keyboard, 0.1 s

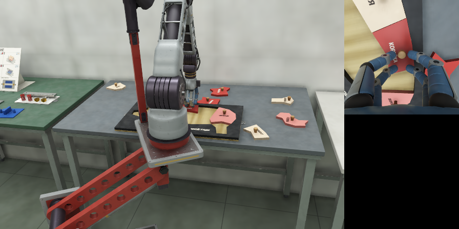R 56 695 1497, -2 100 0, 40 1 92, 24, tips 18 -19 146, 18 21 146, -18 17 146, -18 -17 146. Base. Camera 739, -3 45 89, 100 6 0

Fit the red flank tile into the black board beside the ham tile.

> d3 r12 w2 q1 z7
